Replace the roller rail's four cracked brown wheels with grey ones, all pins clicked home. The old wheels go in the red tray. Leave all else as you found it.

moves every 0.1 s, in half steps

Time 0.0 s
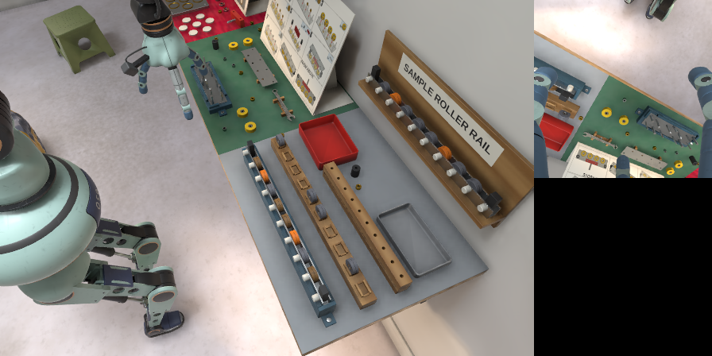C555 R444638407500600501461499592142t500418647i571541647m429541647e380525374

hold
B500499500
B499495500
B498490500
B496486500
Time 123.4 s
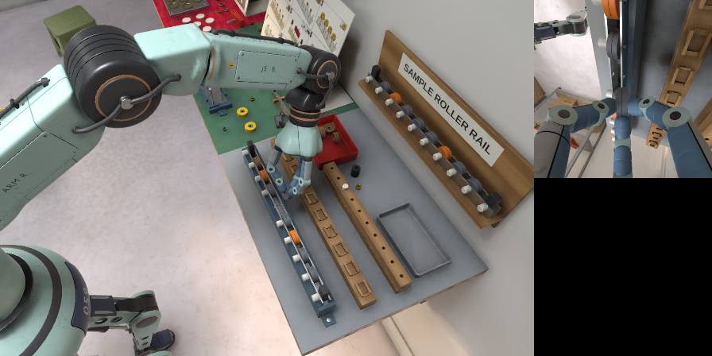C555 R503667358481588456598516489010t500485646i511506646m490505645e446579345

R473520491491498504500
R485514495496500501500
R494506499t501509496i491490493m503498499
hold
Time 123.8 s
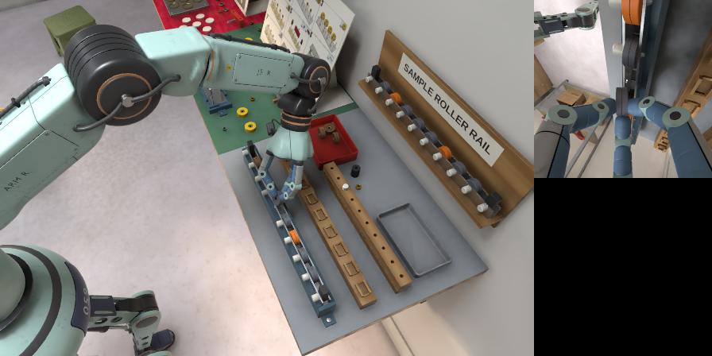C555 R499669357479585451598517489010t500485646i511506646m490505645e445579346

R500500500
hold
R500504500503500496500
R500510500503502492500
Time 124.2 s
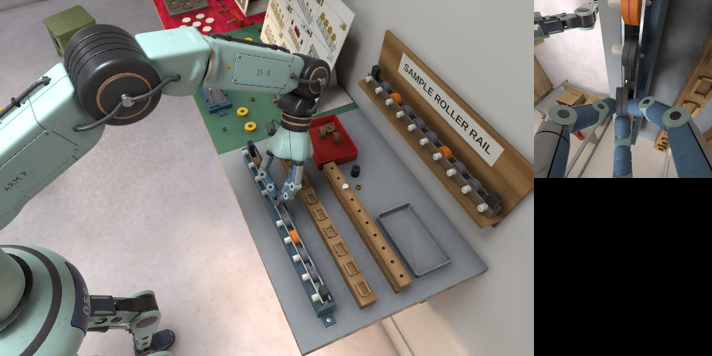C555 R499670357480585452598517489010t500485646i511506646m490505645e445578346

R500510500501502492500
R502508500501500496500t501509496m502499499
R504506501
R506504501
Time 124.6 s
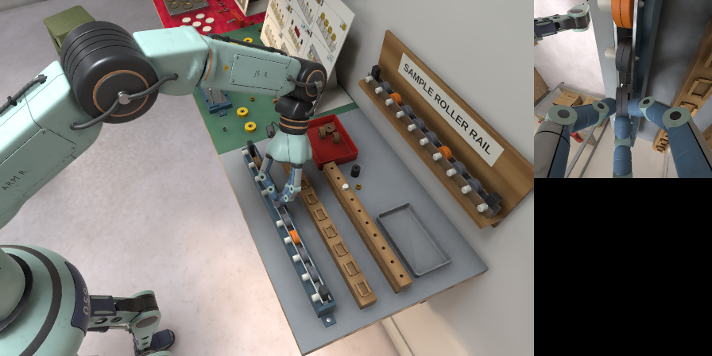C555 R500672357483586453598513488010t500485646i511506646m490505645e445578346

R504500503503500494500
R500498502506500489500
R496498499508500479500
R492498497509500473500
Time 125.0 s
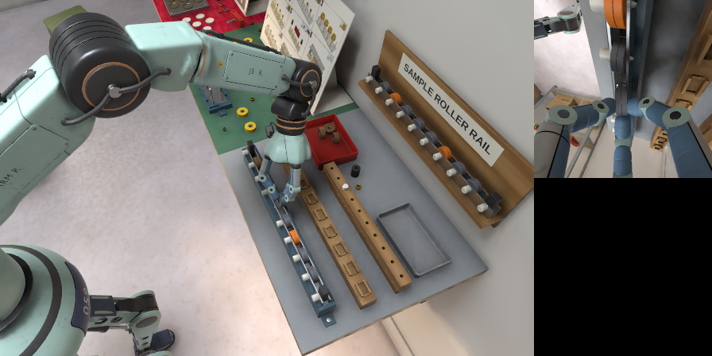C555 R500672357490589456599505489010t500485646i511506646m490505645e442572345

R491500496511500472500
R491502496511500472500
R491506496511498474500
R492510497510498477500
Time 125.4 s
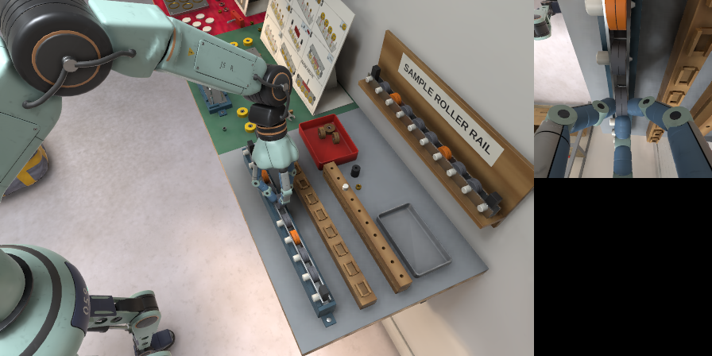C555 R498673357510592463598485489010t500485646i511506646m490505645e436560342

R494510499506500487500
R498512500
R500512500
R500510500
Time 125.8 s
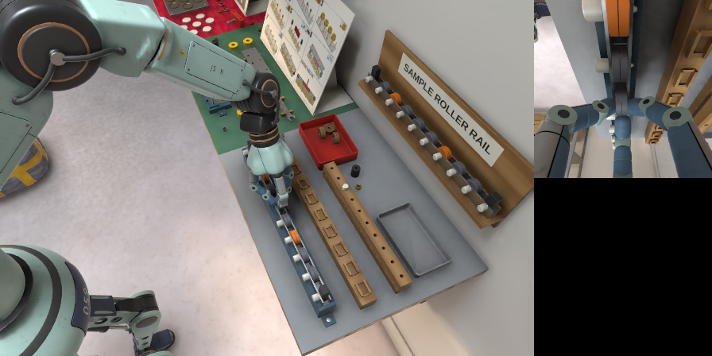C555 R498675356515593466597480488010t500485646i511506646m490505645e435559341

R500506500t501509496m501498499
hold
hold
Rt500505498i496495497m501499500
Rt500501500i500500501m501500500
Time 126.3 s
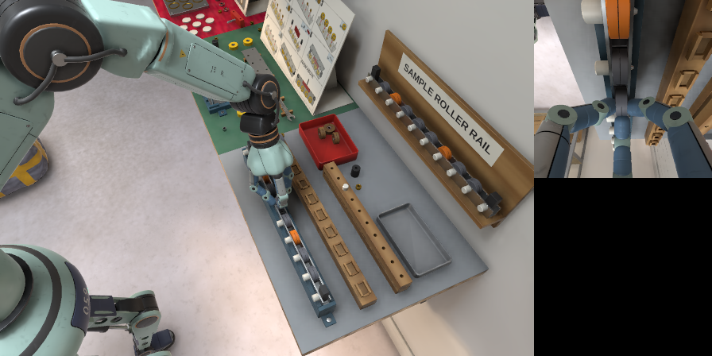C555 R498676357515593466597480488010t500485646i511506646m490505645e435559341

Rt500498500i502501500m498501500
Rt500496500i504502500m496502500
hold
hold
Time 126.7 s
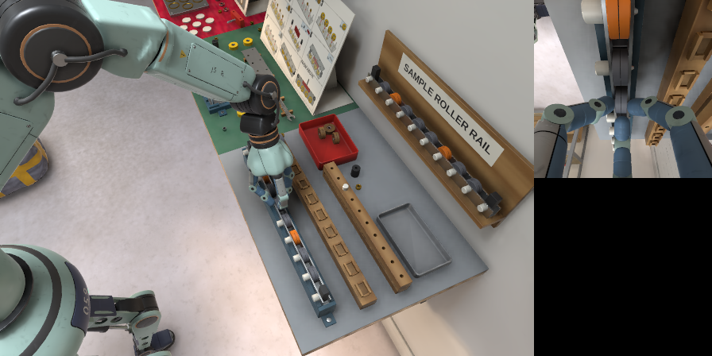C555 R498676356515593466597480488017t500481646i513507646m487507645e435559341

Rt500501500i504502501m497502501
Rt500501500m497502501
R500490500t500500501m497502501
R502474500500498500500t500499500
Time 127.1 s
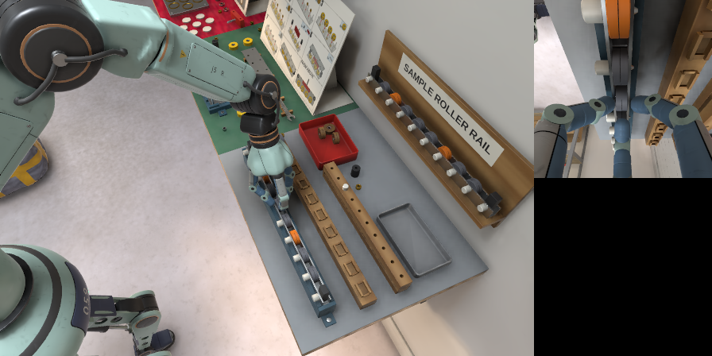C555 R498675356515593466597480488021t500481647i516509647m484508646e435559341

R509468504502490502500i501501500m499501500
R523472508501480506500
R535482510500472510500m500501500
R539496511502470513500
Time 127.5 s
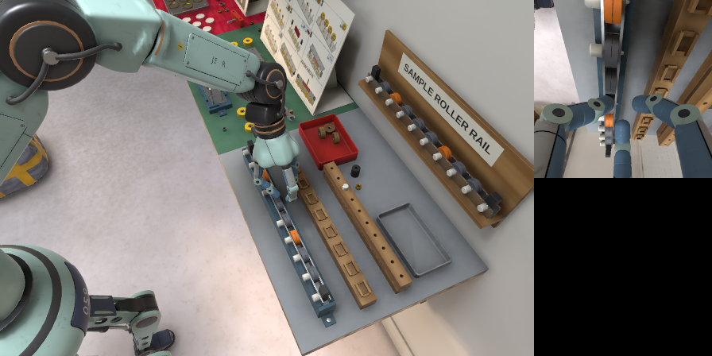C555 R502669358515594468599484501023t500480646i517510647m483509646e434558340

R541502511504468513500
R538506513502468511500
R538506513502468511500
R539506511502468511500
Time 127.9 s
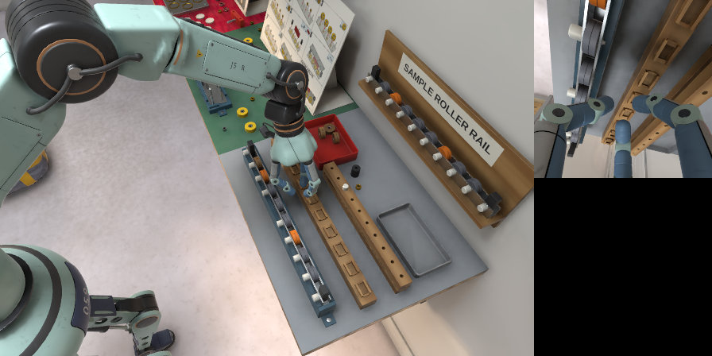C555 R511670361514595474597493525024t500480646i517510647m483510646e439563340

R541506511502468511500
R538506513502468511500
R538506513504468511500
R539506511504468511500
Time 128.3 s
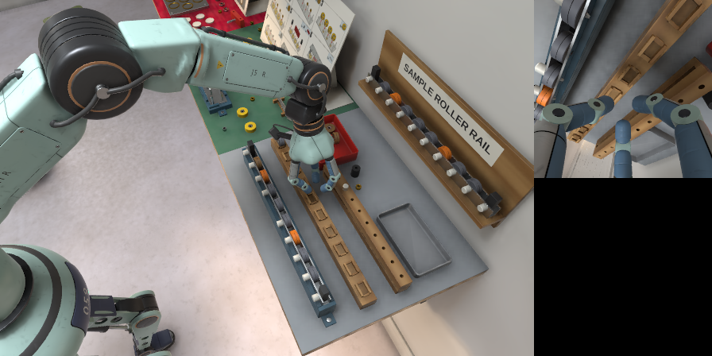C555 R519672364511597479588500547024t500480646i517510647m483510646e444571340

R541506511502468511500
R540506513503468509500
R542508514503468509500
R544510514502468511500
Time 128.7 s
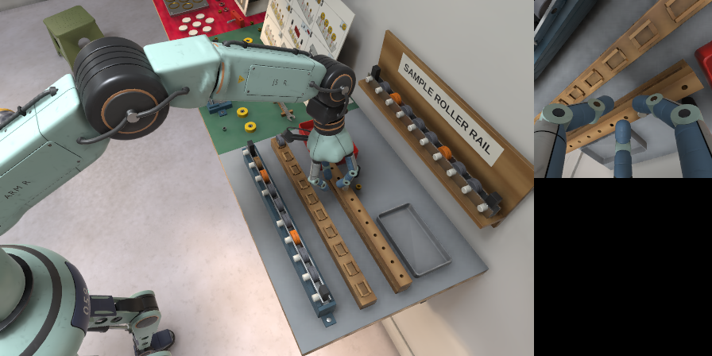C555 R528673367509598483574505568024t500480646i517510647m483510646e450582341

R542514514502474511500
R538516513501484506500
R527514509502492502500
R513508504
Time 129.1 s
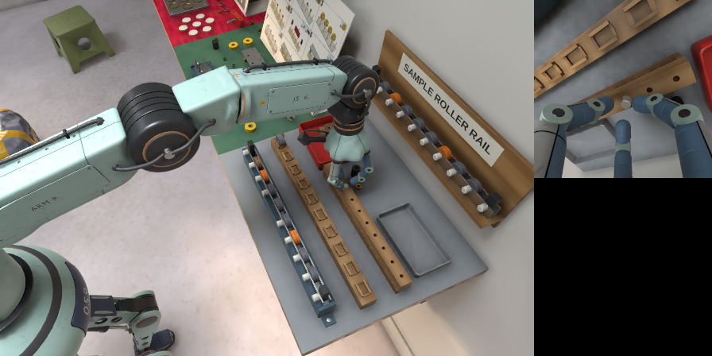C555 R536676370505599485563508577024t500480646i517510647m483510646e455601342

R504500501500498498500
hold
R500500500
hold
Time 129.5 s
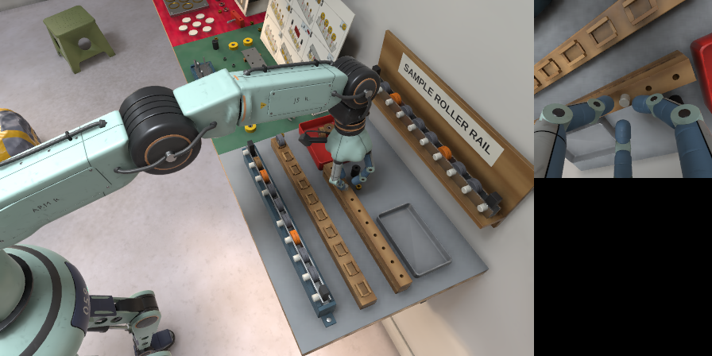C555 R536676370506599485562508578024t500480646i517510647m483510646e455601342

hold
R500510500i499499500
R500518500t500504499i495497498m505497498
R500520500t500499500i499500500m500500501
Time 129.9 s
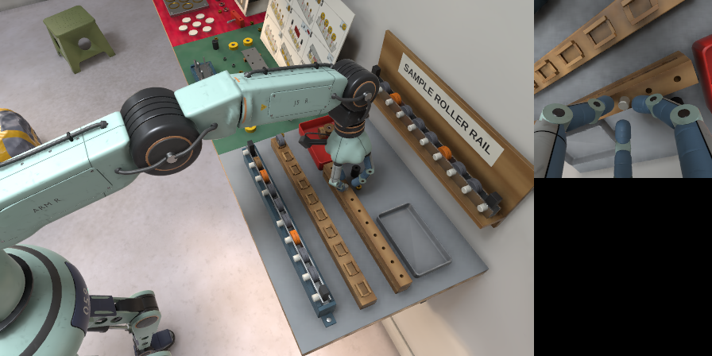C555 R536678370506599485562508578022t500481646i516509646m484509646e455602342

R500520500t500503499i496497498m504497498
R500518500t500499501i501501501m499501501
R500514500
Rm498501501
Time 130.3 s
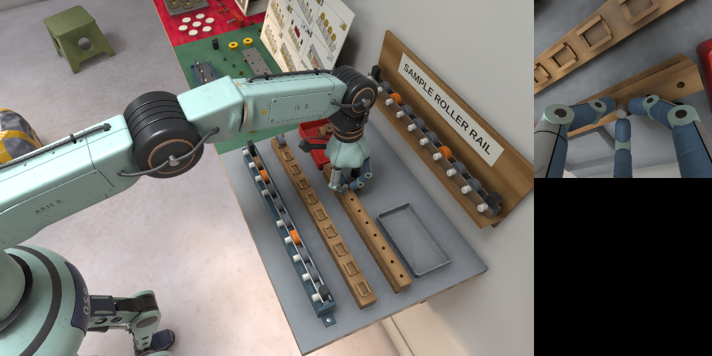C555 R536681370506599486562508578018t500481647i513507645m485509646e456604342

Ri504502502
Rt500506500i500500502m504498500
Ri499500502
R500506498t500506500i499500502m504498500
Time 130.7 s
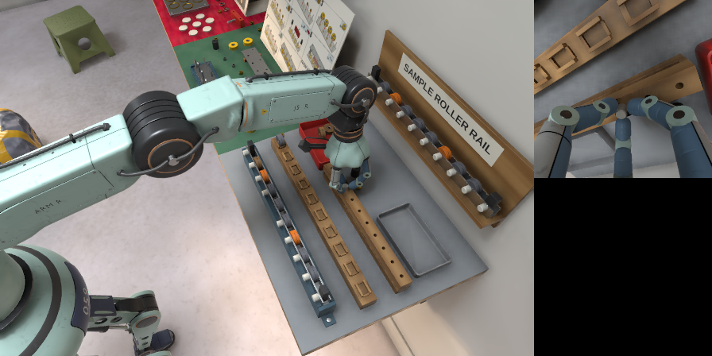C555 R536681370506599486562507578013t500486647i512507645m487508647e456604342

Rt500506500i498499502m504497500
Rt500500499i498499502m500499500
Ri498499501
Rt500505497i499499499m505497497
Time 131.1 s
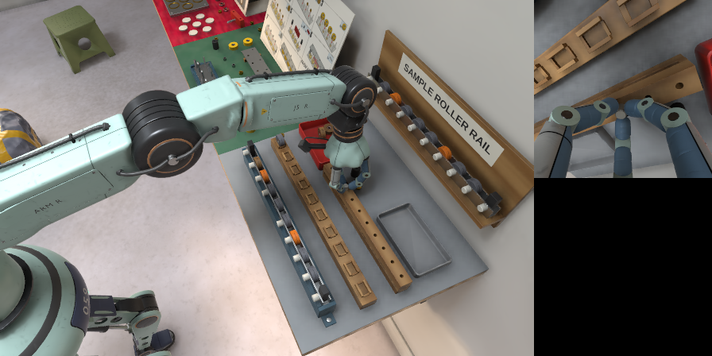C555 R536681370506599486562507578011t500485647i509505646m487507647e455603342

Rt500510497i496497497m511494495
Rt500514495i492495495m515492492
Rt500512495i491495495
R500504500
R500498500
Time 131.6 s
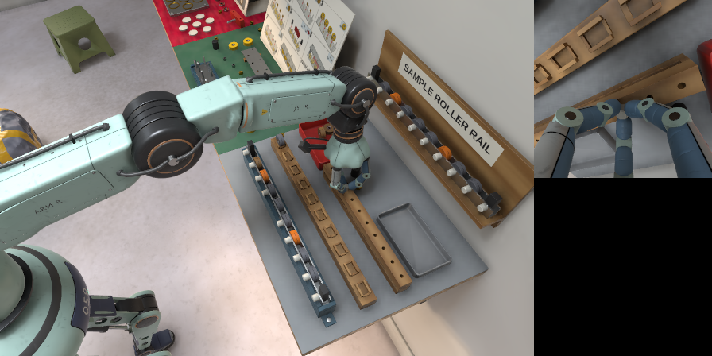C555 R536681370506599486562508578008t500489647i509505645m489508647e456603342

R500492500m513491493
R500480500t500509496i493495496m511491494
R500474500t500507497i494496497m509492495
R500470500
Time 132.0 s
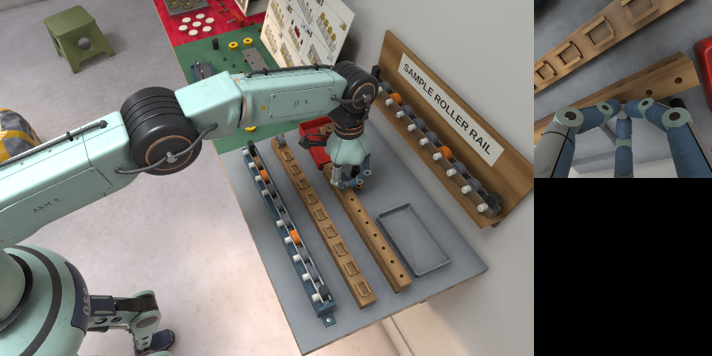C555 R536678370506599486562508578008t500488647i509506645m488508647e455601342

R500466500
R500464500t500508496
R500468500
R500472500
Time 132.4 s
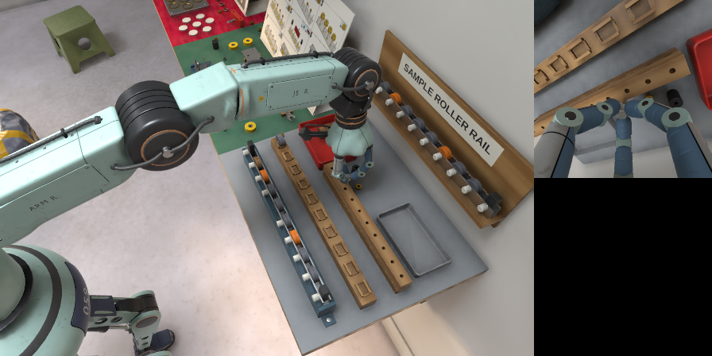C555 R536671370506599486562508578008t500488647i509506645m488508647e455598341

R500476500
R500486500
hold
hold
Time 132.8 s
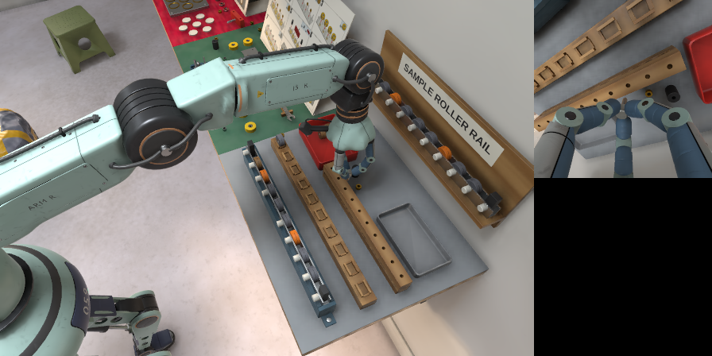C555 R536667370506599486562508578008t500488647i509506645m488508647e455597341

hold
R494500501509514497500
R490500500518528493500
R484496499520530489500i493496496m510491494
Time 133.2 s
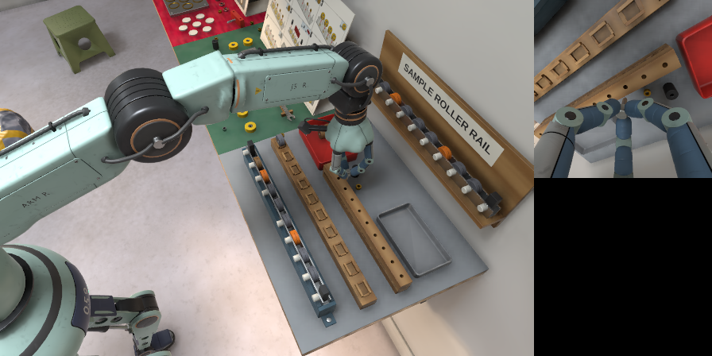C555 R536667370507599491570501571008t500488647i509506645m488508647e453590340

R478498500521528487500t500509496i492495495m511491493
R473498501521528485500t500510495i491494494m512490492
R469498501519526483500i490494494m513490492
R462498497520524479500i491494494
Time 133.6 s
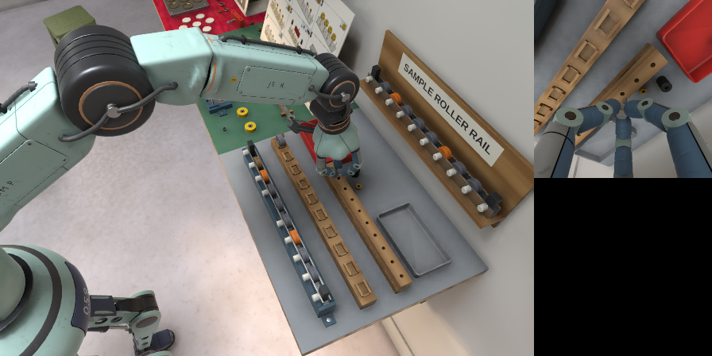C555 R530667370518598503583483554008t500488647i508505645m488507647e446571335

R458500497522522480500
R454500494522522480500
R453500492522520478500t500509496i493496496m511491494
R451500491524518478500t500508496i495497497m509492494
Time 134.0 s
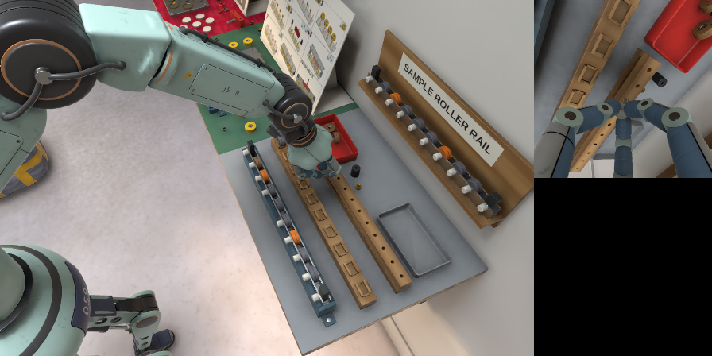C555 R521667369536592514586461535008t500488647i508505645m488507647e436555331

R449502489524518480500
R448502487526518480500
R448502487528516479500
R448504485528516481500
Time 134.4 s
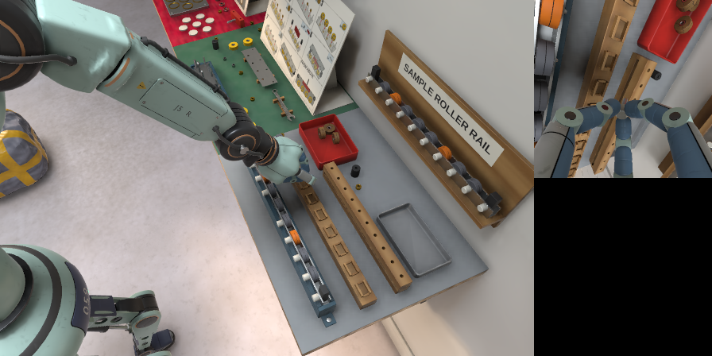C555 R511667366553581525581443514008t500488647i509506645m488507647e429547328

R446504486529514483500
R448504485532514481500i493496496m510492494
R450504483532514481500
R451508481531514483500t500509496i493495496m511491494
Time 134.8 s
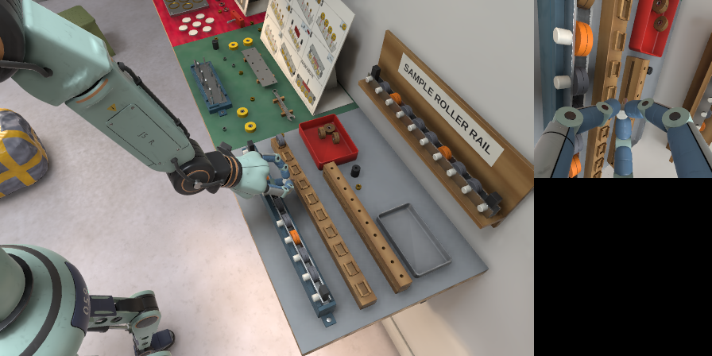C555 R499667363566566535573432490008t500488647i509506645m488507647e427545327

R453510479531514485500t500510495i491495495m512490492
R457510478531514485500i491494495m513490492
R459512478531516485500
R463516479533516486500
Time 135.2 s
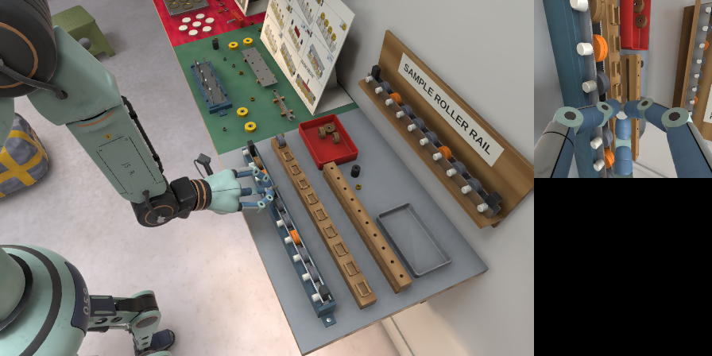C555 R489668358577549541563430466008t500488647i508505645m488507647e433550329

R467518480533516486500
R471522479533518488500
R477526480533518488500
R483532481532516490500
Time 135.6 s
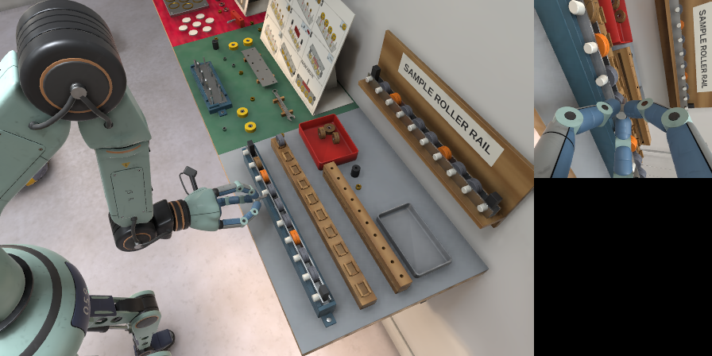C555 R483672353586532540551436442008t500488647i508505645m488507647e444566335

R489536484532514492500
R498540487532514492500
R507538493530512493500
R511524498517508495500
